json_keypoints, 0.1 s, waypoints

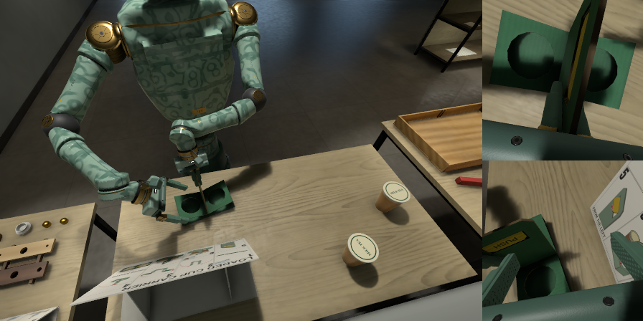R 530 -162 190, 15 72 -68, 98 -20 1, 110. L 416 -97 116, 34 1 -94, 1 -100 -1, 4. Base. Camera 929 -121 826, -60 23 -77, 38 93 -1
{"right": {"points": [511.6, -248.9, 271.4, 466.1, -149.2, 190.1, 593.4, -175.3, 190.8]}, "left": {"points": [375.0, -98.0, 228.9, 416.2, -109.0, 116.1, 416.0, -85.2, 116.2]}, "base": [0.0, 0.0, 0.000]}

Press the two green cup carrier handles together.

{"right": {"points": [510.9, -249.3, 272.1, 465.4, -150.3, 189.9, 592.8, -175.9, 191.3]}, "left": {"points": [375.7, -94.0, 255.1, 416.4, -106.9, 142.3, 416.2, -81.5, 142.2]}, "base": [0.1, -0.5, 0.000]}
